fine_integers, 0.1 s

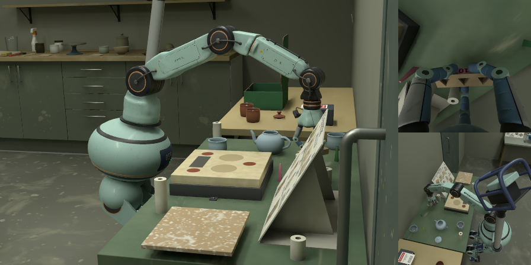R 612 -154 837, 0 0 -100, 98 18 0, 34, tips 0 -23 145, 19 6 144, -27 17 147. Base. Camera 681 -2031 1362, -24 94 -24, 97 24 -3
61184,-15449,83715,20055,24176,47,3397,0,-2314,14479,1886,583,14404,-2747,1656,14723,0,0,0

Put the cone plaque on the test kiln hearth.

58869,-16504,86094,19387,24653,30,1897,0,-1660,14248,788,545,14018,-777,334,13932,-1,0,0
